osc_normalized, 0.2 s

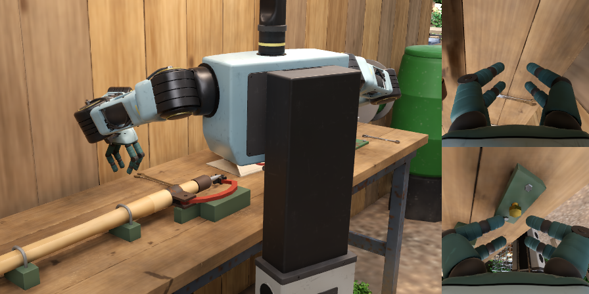R 331 -257 47, -26 22 -94, -64 -77 0, 27, tips 19 -22 109, 19 22 109, -19 22 109, -19 -22 109. L 571 177 108, -1 -2 -100, 81 59 -2, 34, tips 19 25 131, 19 -25 131, -19 -25 131, -19 25 131. Base. Camera -994 736 681, 83 -48 -30, -50 -87 0

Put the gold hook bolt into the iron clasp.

[0.000, -0.006, -0.039, 0.000, 0.000, 0.000, 0.51, 0.000, 0.000, 0.000, 0.000, 0.000, 0.000, 0.000, 0.000, 0.000, 0.000, 0.000, 0.000, 0.000, 0.000, 0.000, 0.000, 0.000, 0.000, 0.39, 0.000, 0.000, 0.000, 0.000, 0.000, 0.000, 0.000, 0.000, 0.000, 0.000, 0.000, 0.000, 0.000, 0.000, 0.000]
